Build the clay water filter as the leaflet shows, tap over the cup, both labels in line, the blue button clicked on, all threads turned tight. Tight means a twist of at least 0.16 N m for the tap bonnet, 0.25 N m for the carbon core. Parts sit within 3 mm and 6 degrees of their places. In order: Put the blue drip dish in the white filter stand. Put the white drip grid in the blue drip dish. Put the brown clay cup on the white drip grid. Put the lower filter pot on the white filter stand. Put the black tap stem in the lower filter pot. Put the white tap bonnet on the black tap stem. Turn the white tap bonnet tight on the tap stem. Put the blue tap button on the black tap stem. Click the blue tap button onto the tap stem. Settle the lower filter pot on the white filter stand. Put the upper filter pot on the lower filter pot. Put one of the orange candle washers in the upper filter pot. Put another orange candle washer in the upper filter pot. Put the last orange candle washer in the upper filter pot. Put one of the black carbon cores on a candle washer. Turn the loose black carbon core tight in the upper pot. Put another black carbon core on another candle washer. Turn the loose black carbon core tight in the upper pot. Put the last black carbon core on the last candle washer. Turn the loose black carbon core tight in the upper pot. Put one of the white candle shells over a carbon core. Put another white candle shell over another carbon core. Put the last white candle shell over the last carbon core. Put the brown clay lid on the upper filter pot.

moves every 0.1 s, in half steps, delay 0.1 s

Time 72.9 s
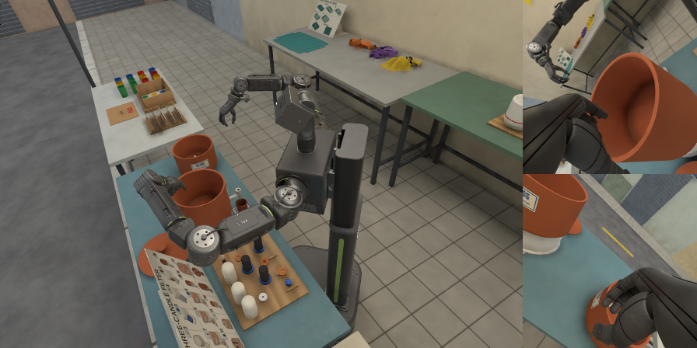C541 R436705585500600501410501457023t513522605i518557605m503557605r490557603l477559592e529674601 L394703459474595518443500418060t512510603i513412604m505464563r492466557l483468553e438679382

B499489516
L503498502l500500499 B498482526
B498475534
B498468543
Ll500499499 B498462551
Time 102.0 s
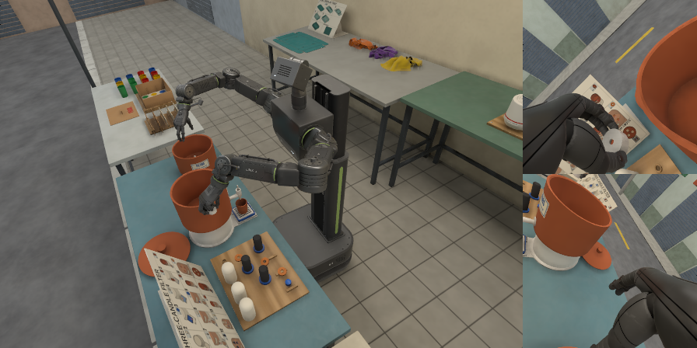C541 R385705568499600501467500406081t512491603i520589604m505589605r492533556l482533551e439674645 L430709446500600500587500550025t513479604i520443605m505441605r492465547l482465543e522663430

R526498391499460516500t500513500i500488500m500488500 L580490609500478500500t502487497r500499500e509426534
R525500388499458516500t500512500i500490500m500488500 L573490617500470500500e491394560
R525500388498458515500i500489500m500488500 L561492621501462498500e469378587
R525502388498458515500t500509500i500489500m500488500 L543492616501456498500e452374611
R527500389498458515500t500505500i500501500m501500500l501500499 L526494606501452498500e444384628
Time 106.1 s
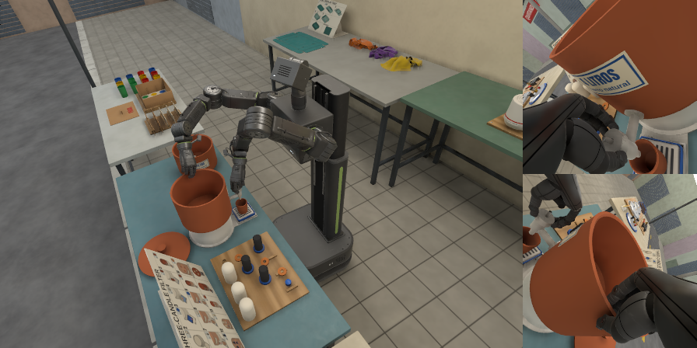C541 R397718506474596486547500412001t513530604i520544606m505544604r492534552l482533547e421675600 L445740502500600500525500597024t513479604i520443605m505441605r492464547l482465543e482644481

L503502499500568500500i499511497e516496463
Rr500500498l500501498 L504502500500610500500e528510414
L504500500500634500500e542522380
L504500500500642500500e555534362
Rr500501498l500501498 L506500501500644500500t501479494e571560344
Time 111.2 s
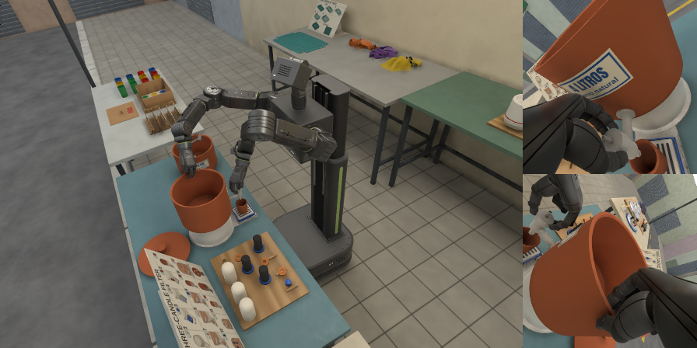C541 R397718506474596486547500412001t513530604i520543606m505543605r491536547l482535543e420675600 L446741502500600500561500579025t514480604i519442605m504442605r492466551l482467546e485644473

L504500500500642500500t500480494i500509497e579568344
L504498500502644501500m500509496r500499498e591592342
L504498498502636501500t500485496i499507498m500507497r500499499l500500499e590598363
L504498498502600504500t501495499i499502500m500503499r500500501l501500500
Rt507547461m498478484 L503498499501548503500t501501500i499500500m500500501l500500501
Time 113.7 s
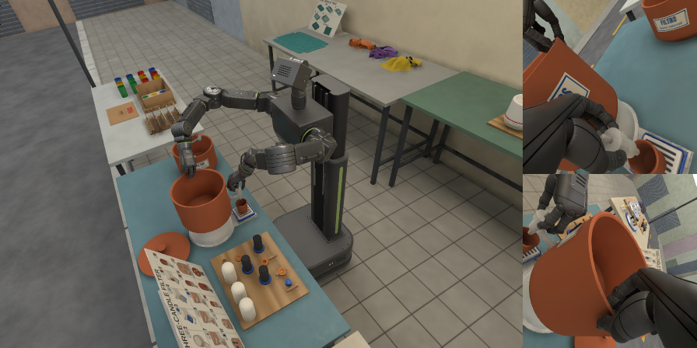C541 R397718506474596486547500412001t513530604i520543606m505543605r491536547l482535543e420675601 L446741502502600500599498490024t513478604i520442605m505441605r492467553l483467547e500658443

L502498501502476501500t500502500i500499500m500499500
L502500501503416499500t500502500i500498500m500498500l500500501
L502498501502378501500t500503500i500498500m500498500e425512548
L501498503499362502500t500505500i499495500m500496500e403476591
L499498502499358502500t499505500i499495500m500496500r500500501l501500501e402434634
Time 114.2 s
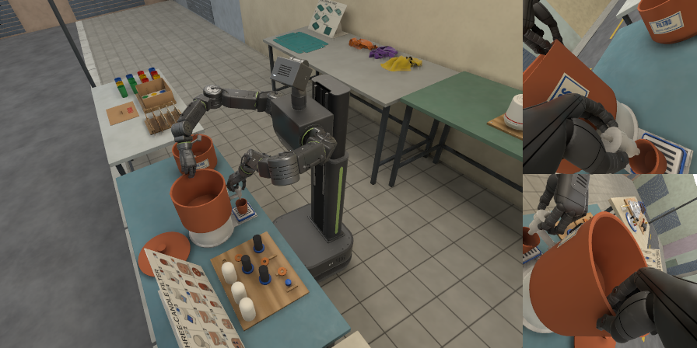C541 R397718506474596486547500412001t513530604i520543606m505543605r491536547l482535543e420675601 L446741502501600501600499505030t514481604i520439605m505438605r492467554l481467548e498663441

L499498502497356501500t499501500i500499500m500501500e415406666
R502498501500500500500 L500498500497356501500i500502500m500502500e438402683
L501496498496362500500t499497500i500502500m500503500r500500501l500500501e457426667
L501496498497400501500t500495500i500505500m500505500
L500496500497442501500m500505500e487484558
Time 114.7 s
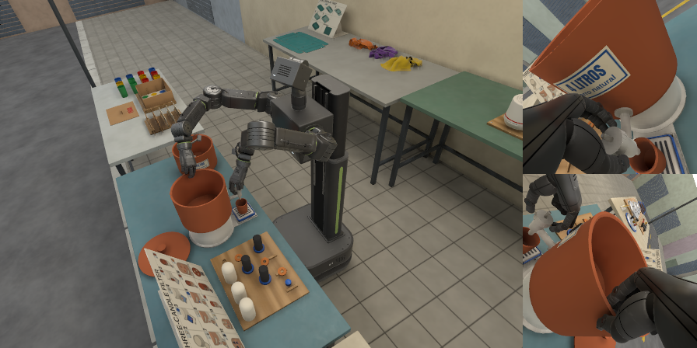C541 R397718506475596486547499412001t513530604i520543606m505543605r491536547l482535543e420675600 L446741502501600501548499588034t513484604i520437605m505438605r492467555l482467549e482647472

Lt500496500i500504500m500505500
R503498499 Lt500501500i500504500m500501500
Lt500496499i500501500m500502499
Lt501487497i499505499m500506498r500500498l500500498
Lt502481495i499507498m500509496l501500498
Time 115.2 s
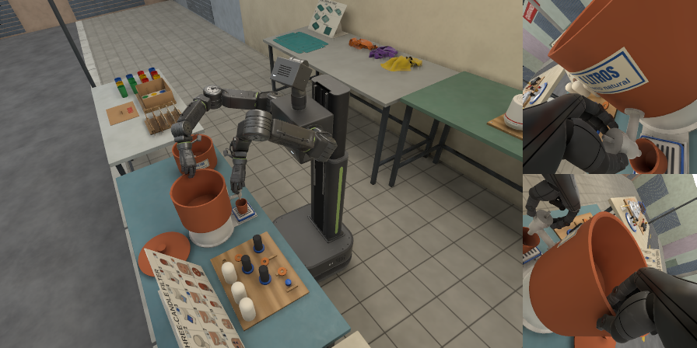C541 R397718506475596486547499412001t513530604i520543606m505543605r491536547l482535543e420675600 L446741502500600500524500597027t512481604i520441605m505441606r492467556l482467550e481645480

Lr500500497
L503498499502524501500i499508498m500510497l501500498
L503498499502568501500t502483495r500500498
L503498499500610500500t502482495i499508498r500500498l500500498e535496430
L504498500500634500500r500500498l500500498e544522384
L503498502500640500500t502479494i499509498m499510496r500500498
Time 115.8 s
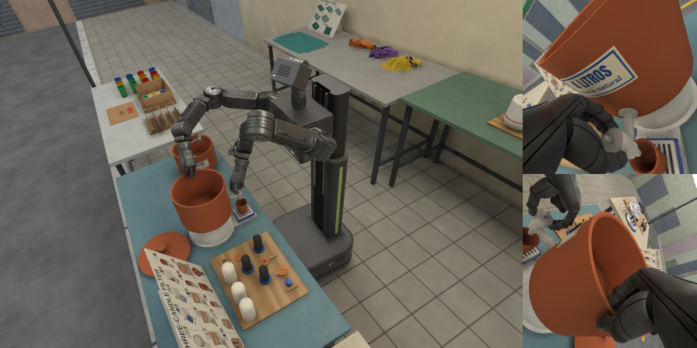C541 R397718506475596486547499412001t513530604i520543606m505543605r491536547l482535543e420675600 L446741502500600500552500585025t513480604i520442605m505443605r492467552l483467547e484644475

L505498503502642501500r500500498l500500498e574556348
L506498501502642501500t501480494r500500498e589580343
L504498500502642501500r500499498l500499498e595604347
Ri490469478 L504498498501620503500t500490498i499505499m500506499r500500499l500499500e582586388
L503498499502578504500t500501500i500501500m500501500r500500501l500500501
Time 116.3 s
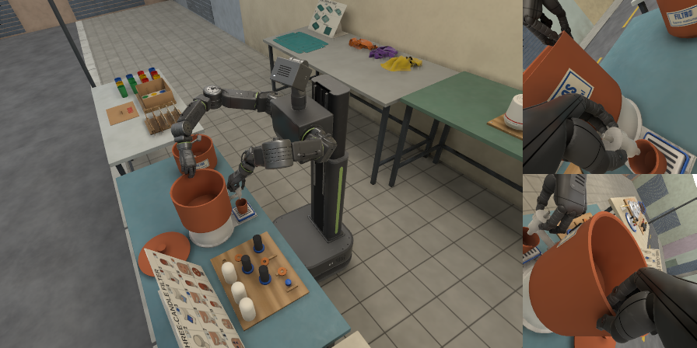C541 R397718506475596486547499412001t513530604i520543606m505543605r491536547l482535543e421675601 L446741502501600500599499489024t513478604i520441605m504442605r492466549l482466544e502660441

L503498499501512503500t500502500i500499500m501500500
L502500501503442499500t500502500m500499500
L502500501501392498500t500502500i500499500m500499500e433516536
L501500503501366498500t500503500i500498500m500498499e407486574
L501498503500358500500t500506500i500494500m500494499r500500502l500500501e399440621
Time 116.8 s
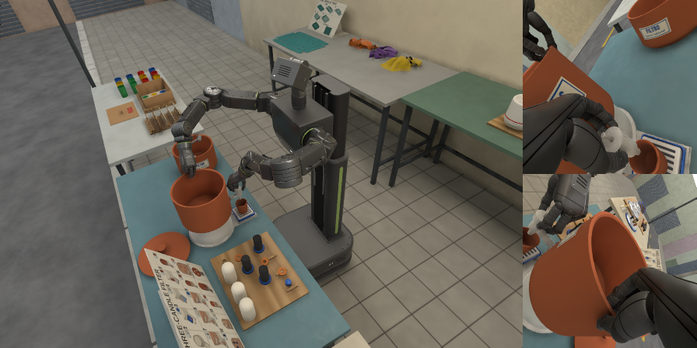C541 R397718506475596486547499412001t513530604i520543606m505543605r491536547l482535543e420675600 L446741502501600500600499495029t514481604i520439606m504439606r492467550l482467545e500665439

L501498503499356502500t499505500m501494499r500500503l500500503e408404659
L500498500496356502500t499501500i500500499m501499500e426396683
L499496497494354501500i500503500m501502500r500499503e446412681
L501496498497378501500t500494500i500506500m500506500r500499503l500500503e467442644
L500496500497420501500t500495500
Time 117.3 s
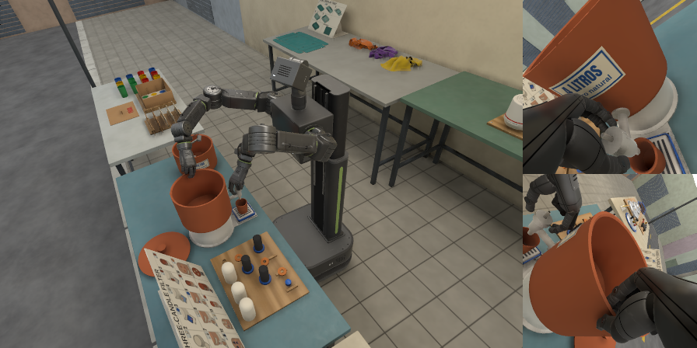C541 R397718506475596486547499412000t512530604i520543606m505543605r491536547l482535543e420675600 L446741502500600501557499582036t513485604i520436605m505436605r492467553l482467548e483649469

L502496501499486502500i500505500m500505500
L503498499500556500500t500501500i500505500m500505500
L503498499500606500500t500499500i500501500m501500500e533500429
L504500500500632500500t500491498i499503499m500502499r500500499l501500499e544522384
L504500500500640500500t501482496i499506498m500505498r500500497l501500498
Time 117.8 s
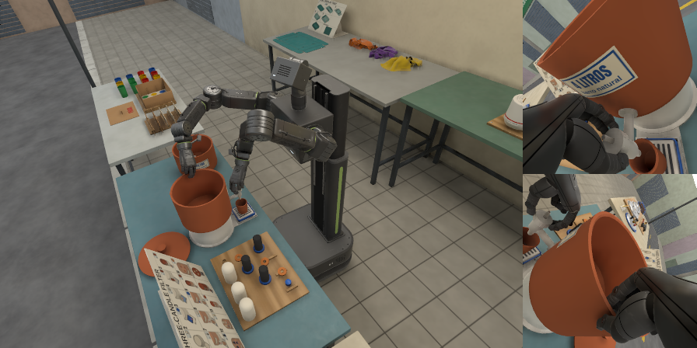C541 R397718506475596486547499412000t512530604i520543606m505543605r491536547l482535543e420675600 L446741502500600500553500585028t513483605i520442606m505442605r492466555l482467550e484644475

L506500501500642500500t501479494i499510497m499509497e573554350
L506498501499644502500l500500498e587580342
L506498499501644503500t500481494i499511497m500510497r500500498l500500498e595600347
L504498498502620504500t500491498i499506499m500505499r500500499l500500499e580588387
L504498498502576504500t501501500i499500500m500501500r500500501l500500501
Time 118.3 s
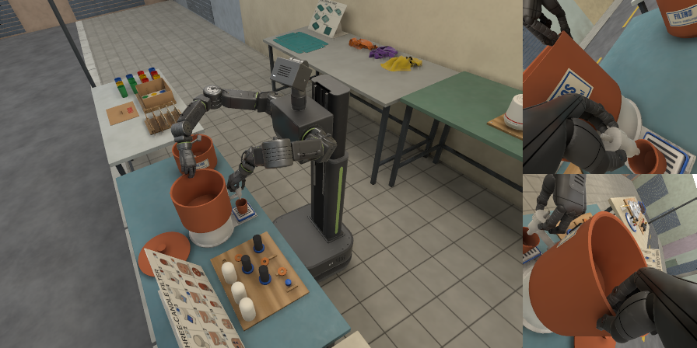C541 R397718506475596486547499412001t513530604i520543606m505543605r491536547l482535543e421675601 L446741502501600499600499499024t513478604i520442605m505441605r492466552l482467547e498656446

L503498499502512501500t501502500i500499500m500499500
L502500501500444500500t500502500i500499500
L502500501501392498500t500503500i500499500m501498499e435516537
L501500503502366501500t500503500i500498499m500498499e408486575
L499498502500358500500t500506500i499496499m500495499r500500501l500500501e402440620
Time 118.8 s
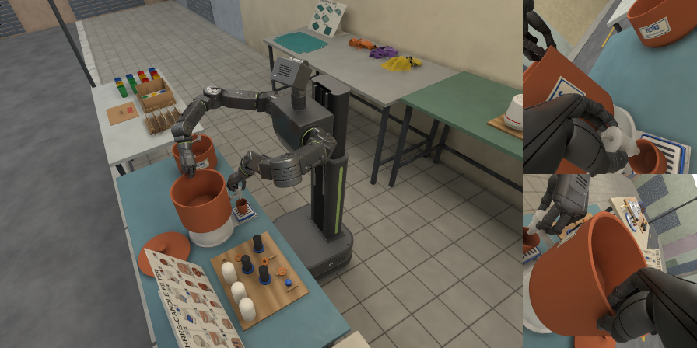C541 R397718506475596486547499412001t512530604i520543606m505543605r491536547l482535543e420675601 L446741502501600500600499495029t514481604i521439606m505438605r492466553l482467548e500664440

L499496502499358502500t499505500i499495500m500496500e409406660
L500496500497356501500t499501500i499500500m500501500r500500501e427400678
L501496498496356500500m500503501r500500501e446416676
L501496498497378501500t500495500i500506500m500504500r499500502l500500501e467444644
L500496500497420501500t500495500m500504500
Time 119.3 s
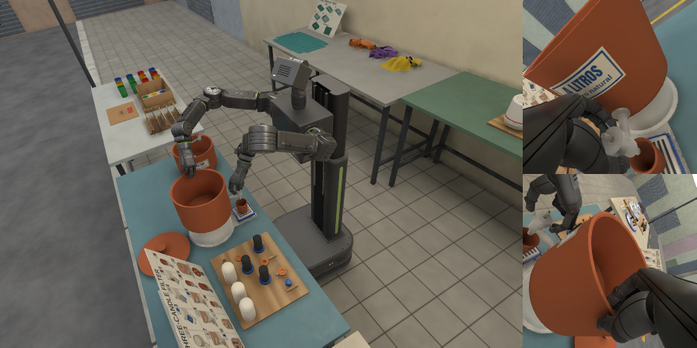C541 R397718506475596486547499412000t512530604i520543606m505543605r491536547l482535543e420675600 L446741502501600501557499582036t513485604i519436605m505436605r492466554l482467549e483649469

Li501504500m500505500
L503498499500486500500t500497500i500504500
L503500499t500502500i500504500m500504500
Lt500497500i500501500m500501500
Lt501488498i499504499m500504499r500500498l501500498
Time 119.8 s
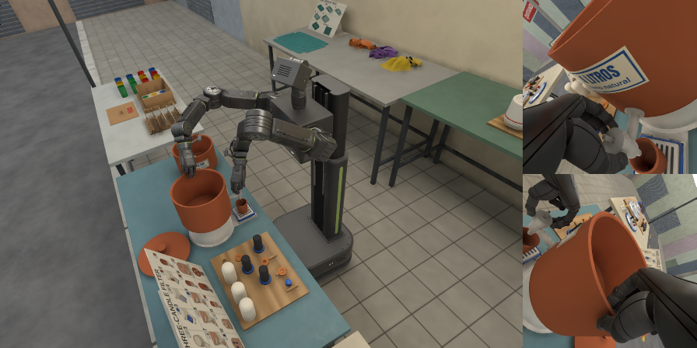C541 R397718506475596486547499412000t512530604i520543606m505543605r491536547l482535543e420675600 L446741502500600500524500597028t512482604i520441605m505442605r491466556l482467550e481645480

Lt502481495i499508498m500508497
L503500499500508500500t502480494i499510497m500509496r500500497
L501500498499546502500t502480494i499512497m500511496l500500498
L501498498500590500500r500500498e526492450
L503498499500626500500i498510498r500500498l500500498e539514397
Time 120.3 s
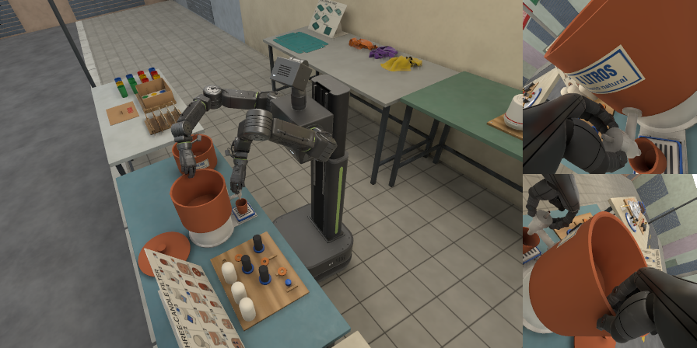C541 R397718506475596486547499412000t512530604i520543606m505543605r491536547l482535543e420675600 L446741502500600500537500593024t513480604i520443605m505443605r491466553l482467548e481645479

L503498499500638500500r500500498l501500498
L504500500502642501500e565538362
L506500501501642503500i499510497m500509497r500500498l500499498e580564349
L506500501502644501500e591592342
L506498499501636503500t501485496i499508498m500507498l500500499e591596366
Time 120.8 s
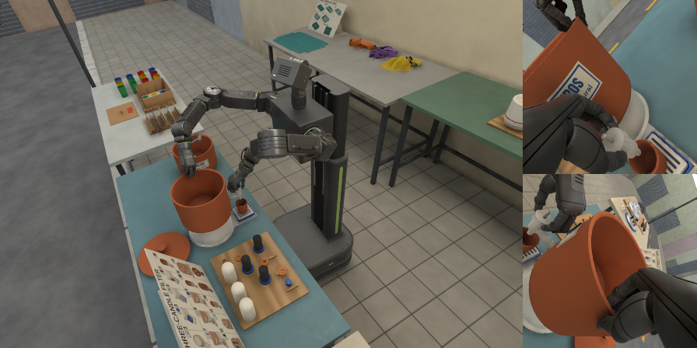C541 R397718506475596486547499412000t512530604i520543606m505543605r491536547l482535543e420675600 L446741502501600500598499520024t513479604i520442605m505443605r492466550l482466545e492649456

L503498499501598503500t501495499i499503499m500503499r500500501l501501500e566568414
L504498500501548503500t501502500i499500500m500501500l500500501
L503500502500476500500t500502500i499500500m500500499l500500501
L503500502500416500500t500503500i500499500m500499499e451520521
L501500503502376501500t500503500i500499500m500499499e420512549
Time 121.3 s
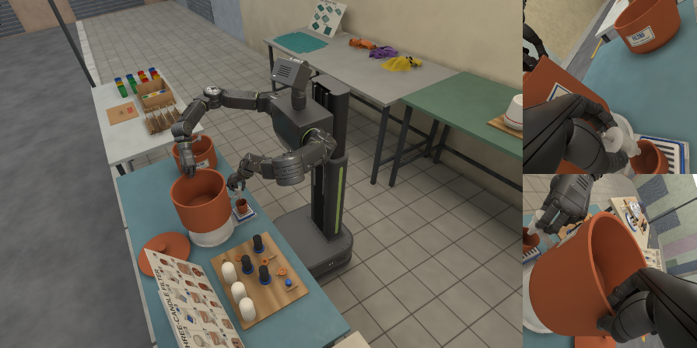C541 R397718506475596486547499412001t512530604i520543606m505543605r491536547l482535543e420675601 L446741502500600499597500477028t513481604i520439606m505440605r492466551l482466545e504662438

Rt509547461i490468477m498478485 L501498503502360501500t500506500i500496500m500495500r500500501l501500501e402476590
L501498503502356501500i500495500m500494500r500500502l501501502e401436632
L502498501497354501500t499501500i500499500m500498500l500501503e413408665
L501498498497354501500m500501500r500500502l500501503e437402684
L501496498496360500500t499496500i500503500r500500503l500500503e458418677
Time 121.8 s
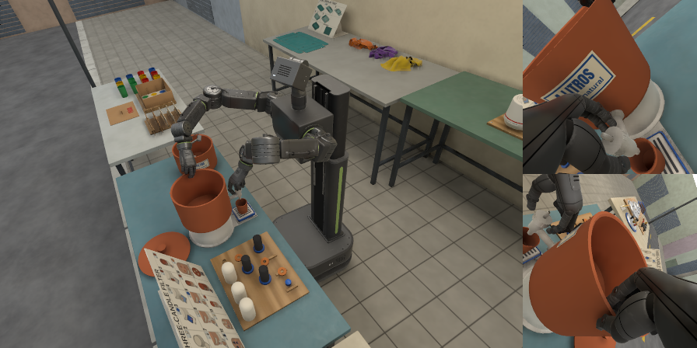C541 R397718506475596486547499412000t513530604i520543606m505543605r491536547l482535543e420675600 L446742502501600501573498568038t513485604i520435606m505435605r492466553l482467548e486655457

L500496500496398502500t500495500i500506500m500504500e477448627
L502496501499448502500m500505500
L502498501499522502500t500496500i500506500
L504498498500582500500t500501500m500504500e525492457
L506498499500622500500t500497500m500501500e536514400
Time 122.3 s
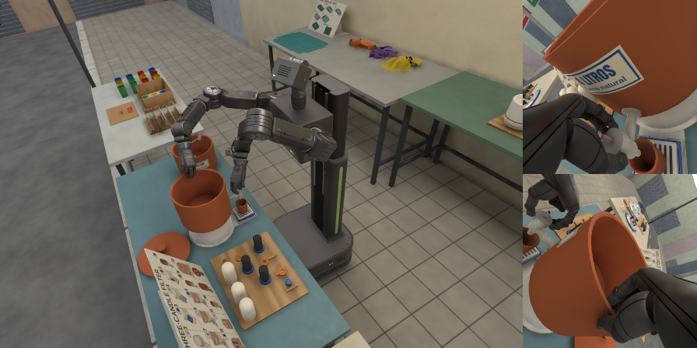C541 R397718506475596486547499412000t513530604i520543606m505543605r491536547l482535543e420675600 L446741502500600500538500593028t513482604i520442606m505441605r492466555l482467550e482644479

L504498500500638500500t500488497i499505498m500504498r500500498l500500498
L506500501502642501500t501479494i499509497m500507497e563548353
L505500503502644501500t501479494i499510497m500508497r500500497l501500498e580576338
L506498501502644501500i499512497m500509497l501499498e594602335
L506498499501636503500t501486496i499509498m500507498l501500499e591604361
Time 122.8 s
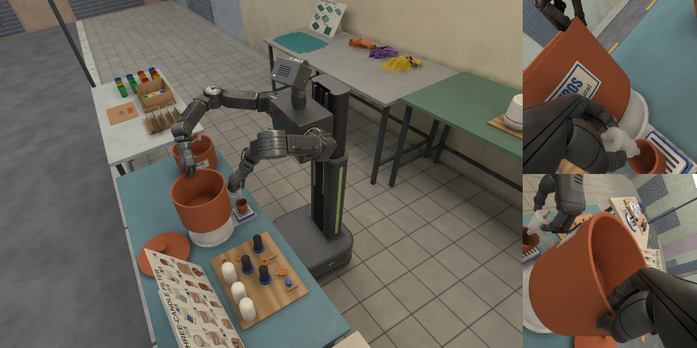C541 R397718506475596486547499412000t513530604i520543606m505543605r491536547l482535543e420675600 L446741502501600500598498520024t513479604i520442605m505442604r492466553l482467548e492650455

L504498498500598504500t501496499i499503499m500503499r500500501l499500500
L503498499500548504500t501501500i499500500m500500499l500500501
L503498502502476501500t500502500i500499500m500499500l500500501
L502498501503416499500t500503500i500499500m500499500l500500501
L502500501502376501500t500503500i500498500m500498500e422512550
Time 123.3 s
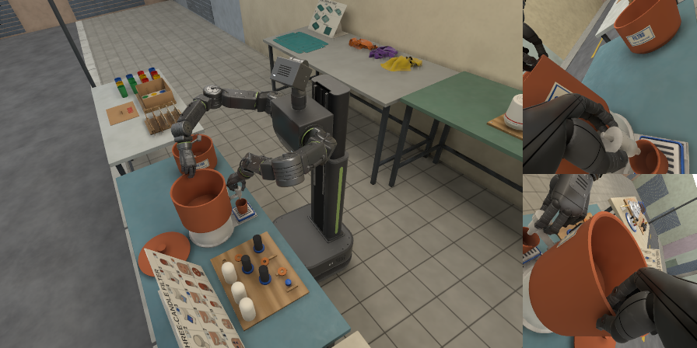C541 R397718506475596486547499412000t513530604i520543606m505543605r491536547l482535543e420675601 L446741502500600500597500478028t513480604i520439606m505440605r492466553l482467548e503663438

L501500503500362500500t500505500i500495500m500496500e402466597
L501498503499358502500t500505500m501495500r500500501l500500501e400422641
L499496502497356501500t499501500i500500499m501500500e416398672
L501496498497356501500r500500502e438400686
L501496498497362501500t499497501i500504500l501500501e457428667
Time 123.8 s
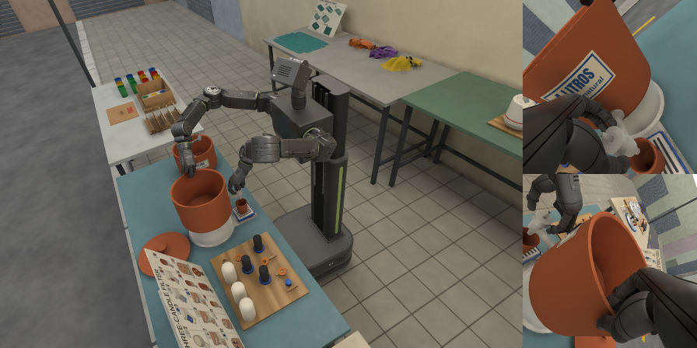C541 R397718506475596486547499412000t513530604i520543606m505543605r491536547l482535543e420675600 L446742502501600501573498569036t513485604i520436605m505436605r492466554l482467549e486655457

L501496498496398502500t500496500i500504500m500504500
L502496501497442501500t500496500i500504500m500504500e485486561
Lt500495500i500505500m500504501
L503498499500492500500t500501500i500504500m500504500
Lt501496500i499501500m500501500
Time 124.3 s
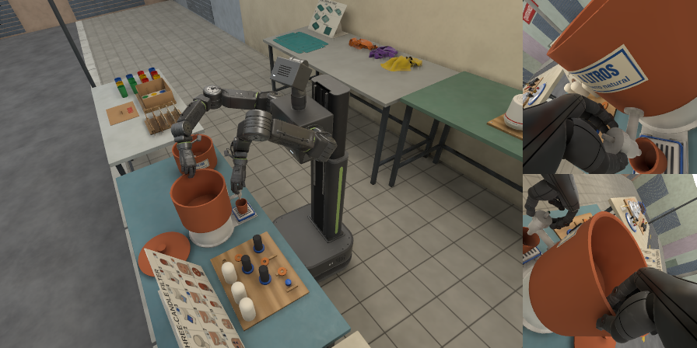C541 R397718506475596486547499412000t513530604i520543606m505543605r491536547l482535543e420675600 L446741502500600500525500597028t512481605i520441605m506441605r492466556l482467550e481645479

Lt501488497i499504499m500504498r500500498l500500498
Lt502480494i499508498m499507497
Lt502480494i499509498m499508497r500500497
L501498498500526500500t502479494i498511497m499509497l501500498
L499498497500570500500r500500498
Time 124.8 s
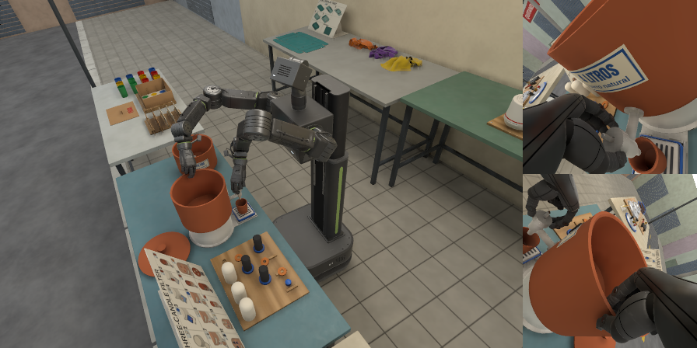C541 R397718506475596486547499412000t513530604i520543606m505543605r491536547l482535543e420675600 L446741502500600500525500597024t512479604i520441605m505442605r492466553l482467548e481645480

L501500498500610500500r500500498l500500498e532502426
L503500499500634500500r500500498l500500498e544522384
L502498501500642500500
L503498502502644501500r500500498l500500498e573554350
L504498500501644503500e588582340
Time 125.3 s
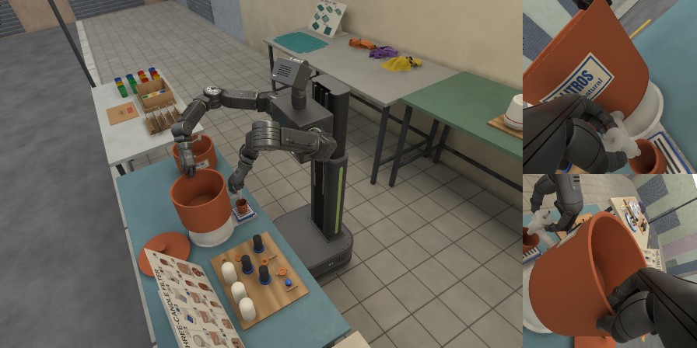C541 R397718506475596486547499412000t513530604i520543606m505543605r491536547l482535543e420675600 L446741502501600500587499549024t512480604i519442605m504443604r492467551l482467545e487647465

L504500500501644503500e594602346
L504498498501620503500t501489498i500505499m501504499e580586390
L503498499501578503500t500501500i500501500m500501500r500500501l500500501
L502498501501512503500t500502500i499500500m500499500
L503500502500444500500t500502500i499499500
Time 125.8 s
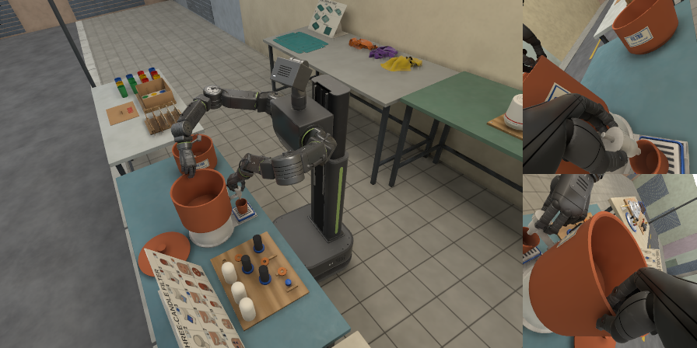C541 R397718506475596486547500412000t513530604i520543606m505543605r491536547l482535543e421675601 L446741502500600500595500468026t513480605i520440605m504442605r492467550l482467545e503662439

L502500501500392500500t500502500i500499500m500498500e434518534
L502500501502366501500t500503500i500498500m500498500e408486575
L501498503501358503500t500506500i500494500m500494500r500500502l500500501e399440621
L501498503499356502500i500494500m501494500r500500503l500500502e408406659
L500496500497356501500t500501500i501500500m501499500l500500503e427400681
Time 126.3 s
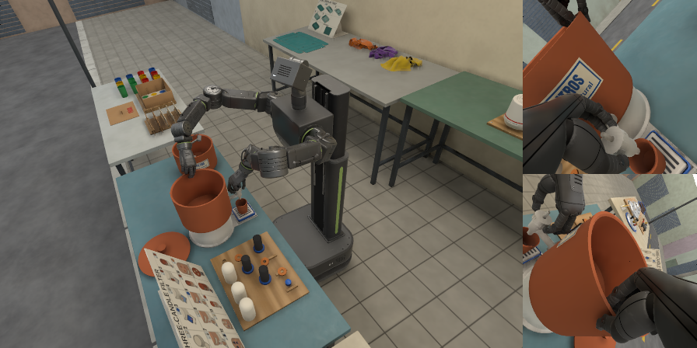C541 R397718506475596486547500412000t513530604i520543606m505543605r491536547l482535543e420675600 L446742502501600501590498544036t513485605i519436606m504437605r492467551l482467546e492661447

L501496498496356500500t500498500r500499503e448416677
L501496498496378502500t500494500i500506500m500505500r500499503l500500503e467444644
L502496501496420502500t500494500i500506500m500505500
L502496501499486502500t500495500i500506500m500505500
Rt508547462 L503498499500556500500t500501500i500505500m500505500
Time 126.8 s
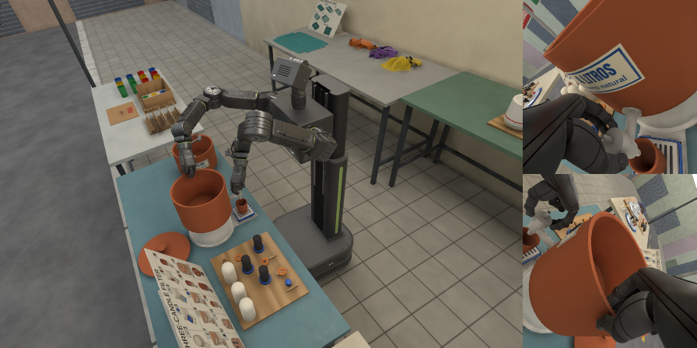C541 R397718506475596486547499412000t513530604i520543606m505543605r491536547l482535543e420675600 L446741502500600500528500596029t512482605i520440606m505440605r492466555l482467550e481646478

L503498499500608500500t501496499i500502499m500501499e532504423
L504498500500632500500t501487497i499505498m500504498r500500498l501500498e544522384
L504498500500640500500t501478494i499508498m500506497
L504500500500642500500t500479494i499509498m500507498r500500497e573548357
L504498500500644500500t500479494i499511498m500508498l500500498e587576345
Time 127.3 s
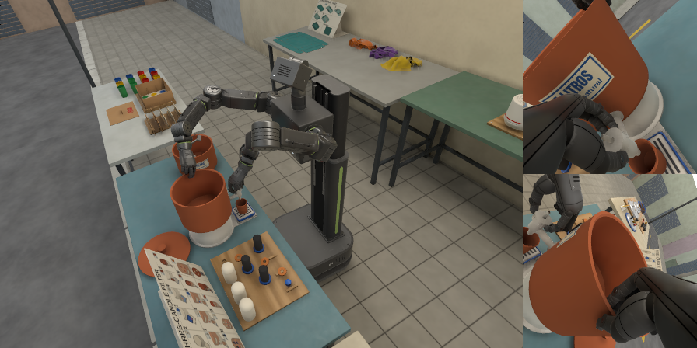C541 R397718506475596486547499412000t513530604i520543606m505543605r491536547l482535543e420675600 L446741502501600500587499549025t514480604i520442605m505442604r492466554l482467548e487647464

L506498499502644501500i499511497m500509497r500500498e594598349
L504498498502620504500t500490498i499506499m500505499r500500499e580584387
L504498498501578506500t501501500i499500500m500501500r500500501l500500501
L503498499501512503500t501502500i499499500m500500499
L502500501500444500500t500502500i500499500m500499500
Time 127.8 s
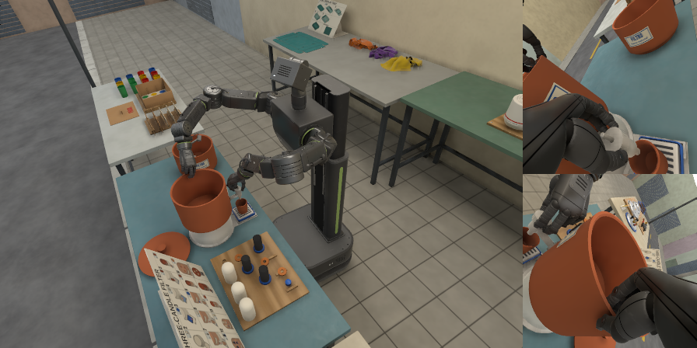C541 R397718506475596486547500412000t513530604i520543606m505543605r491536547l482535543e420675601 L446741502500600500595500468027t514480604i520440606m505441605r492466553l482467547e503661439

L502500501501394498500t500503500i500499500m500498500e436518535
L501500503502368501500t500503500i500498500m500498500e410498569
L501498503501358503500t499505500i500495499m500495499r500500501l500500501e401456610
L499498502499356502500m500496500e407420649
L500496500497356501500t499500500i500500499m501500500r500500502l500500501e426402675
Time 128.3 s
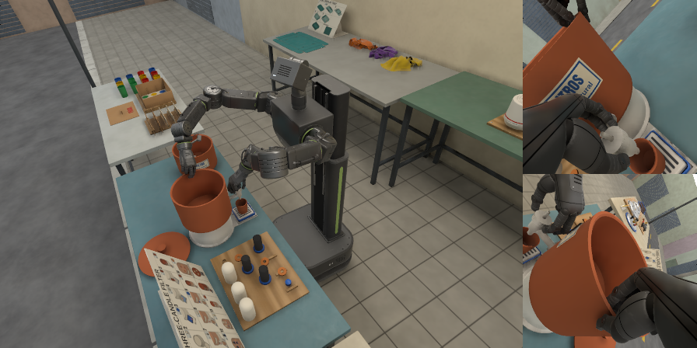C541 R397718506475596486547500412000t513530604i520543606m505543605r491536547l482535543e420675600 L446742502501600501590499544035t514484604i520436605m505436605r492466554l482467549e492662447

L501496498496356500500t499499500i500502500l500500501e448406685
L501496498497378501500t499494500i500505500m500504500e469432655
L500496500496420502500m500505500
L500496500499460502500i500504500
Lt500501500i500504500m500504500
